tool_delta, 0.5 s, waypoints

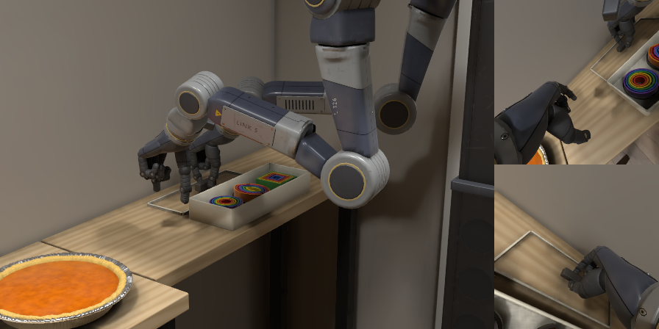R -97 584 1695, 0 100 0, -81 0 59, 5, tips 15 33 125, 15 61 126, 7 44 71, -10 40 63, -21 40 56. L -149 509 1423, 0 100 0, 68 0 -73, 48, tips 15 -4 124, 15 -90 125, 6 -44 74, -10 -40 66, -21 -39 60. Base. Camera 611, 0 31 95, 100 1 0

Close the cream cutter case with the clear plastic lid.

R500490439500500500495t501513496i501489497m500500495r500500495l500500497 L500500500500500500499t500500500m500500499r500500500l500500500 B500500500
